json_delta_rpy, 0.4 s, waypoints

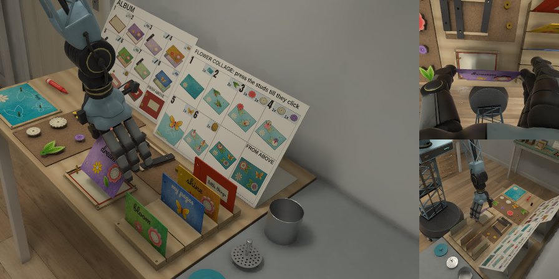R 728 -66 956, 19 -3 -98, -15 -99 1, 142, tips 0 -84 176, 30 95 176, 0 81 179, -30 95 176. Base. Camera 110 -757 1666, 67 45 -59, 61 -79 10

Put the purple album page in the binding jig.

{"arm": {"position": {"x": 14.7, "y": 17.2, "z": -22.6}, "rotation": {"roll": 2.2, "pitch": 23.2, "yaw": 0.3}, "grip": 0.84, "thumb": {"thumb_x": 0.0, "thumb_y": 12.7, "thumb_z": 3.0}, "index": {"index_x": 0.0, "index_y": -0.4, "index_z": 0.3}, "middle": {"middle_x": 0.0, "middle_y": -20.5, "middle_z": 3.8}, "ring": {"ring_x": 0.0, "ring_y": 0.1, "ring_z": -0.1}}, "base": {"forward": -0.2, "left": 0.0, "turn_left": 0.0}}
